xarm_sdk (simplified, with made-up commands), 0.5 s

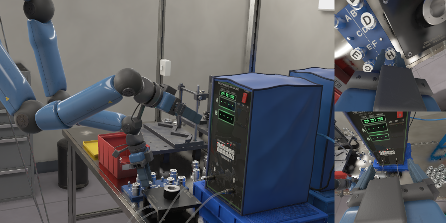R 721 -107 398, 60 64 -49, 73 -69 0, 94. L 543 149 56, 30 -2 -95, -6 -100 0, 30. Base. Camera 925 -1307 707, -21 95 -24, 97 22 4
right.set_servo_cartesian([721.3, -107.3, 397.8, 179.9, -60.9, 46.8])
right.set_gripper_position(850)
left.set_servo_cartesian([542.5, 148.7, 56.5, -180.0, -17.7, -3.3])
left.set_gripper_position(269)
base.move(0.0, 0.0, 0.0)

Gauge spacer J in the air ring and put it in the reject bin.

right.set_servo_cartesian([721.3, -107.3, 397.9, 179.9, -60.9, 46.8])
left.set_servo_cartesian([541.4, 149.7, 71.2, -180.0, -17.5, -3.3])
left.set_gripper_position(404)
base.move(0.1, -0.1, 0.0)
